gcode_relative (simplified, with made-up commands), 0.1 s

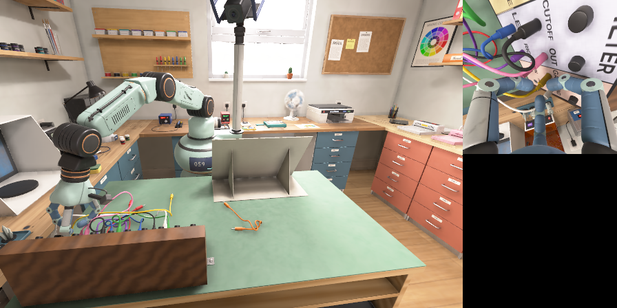R 643 -354 935, 13 -24 -96, 68 -68 27, 24, tips 0 -20 132, 18 10 133, -17 10 132. Base. Camera 1140 12 1339, -92 13 -38, 13 99 1

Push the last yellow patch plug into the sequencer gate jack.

G91 G1 X-3.3 Y3.5 Z18.5 A-0.4 B1.0 C5.8 S24.0
